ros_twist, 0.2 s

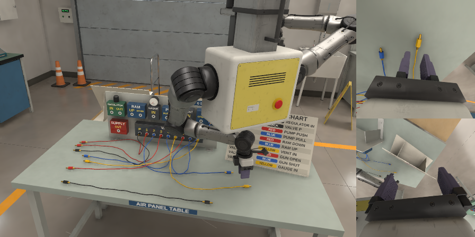R 326 -402 525, 0 0 -100, 0 -100 0, 94. L 27 -67 76, -4 -10 -99, -93 37 0, 26. Base. Camera -764 652 828, 82 -39 -43, -42 -91 3

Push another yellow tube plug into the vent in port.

right_twist: {linear: {x: 0.000, y: 0.000, z: 0.000}, angular: {x: 0.00, y: 0.00, z: 0.00}}
right_gripper: {position: 0.094}
left_twist: {linear: {x: -0.021, y: 0.000, z: -0.007}, angular: {x: 0.00, y: 0.04, z: -0.06}}
left_gripper: {position: 0.026}
cmd_vel: {linear: {x: 0.000, y: 0.000}, angular: {z: 0.00}}
